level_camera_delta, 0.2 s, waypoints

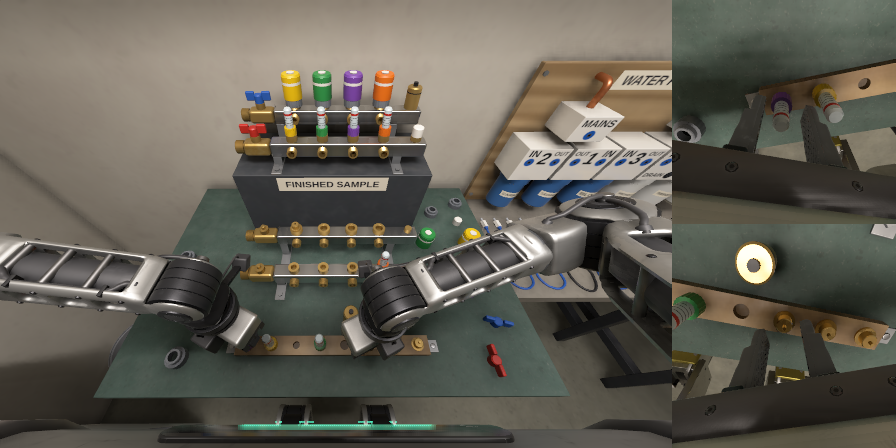R 67 474 106, 0 100 0, 91 0 42, 33. L -178 465 114, 0 100 1, 91 0 -42, 37. Base. Head 0 50. Camera 1332, 0 77 64, 100 0 0

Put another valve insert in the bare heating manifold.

R500500500500500500500 L495512491500500500500 B500500500 E500499
